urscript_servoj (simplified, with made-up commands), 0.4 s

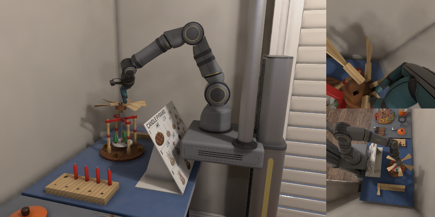R joints -7 17 -1 106 -48 50 90, 511 -46 265, -3 -5 -100, 57 -82 3, 4, tips 13 28 104, 13 51 105, 6 38 53. Torso joints 588. Base. Camera -5 1032 537, 27 -93 -25, -96 -28 0
servoj([-0.1197, 0.2925, -0.0101, 1.8499, -0.8291, 0.8742, 1.5731])
rq_move(243)
set_thumb([0.013, 0.028, 0.104])
set_index([0.013, 0.051, 0.105])
set_middle([0.006, 0.038, 0.053])
set_torso([0.588])
set_base([0.000, 0.000, 0.0000])

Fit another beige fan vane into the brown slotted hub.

servoj([-0.1025, 0.2531, -0.0075, 1.8159, -0.7886, 0.9162, 1.4944])
rq_move(216)
set_thumb([0.012, 0.021, 0.104])
set_index([0.012, 0.055, 0.105])
set_middle([0.006, 0.037, 0.058])
